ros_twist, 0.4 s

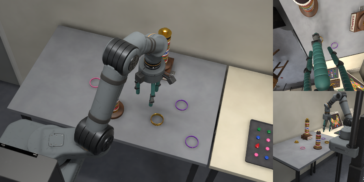R 450 -247 184, -1 2 -100, 88 47 -1, 77. Base. Camera -396 -417 1388, 57 15 -81, 29 -96 3

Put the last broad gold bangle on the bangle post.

twist: {linear: {x: 0.006, y: -0.100, z: -0.211}, angular: {x: 0.00, y: 0.00, z: 0.00}}
gripper: {position: 0.077}
cmd_vel: {linear: {x: 0.000, y: 0.000}, angular: {z: 0.000}}
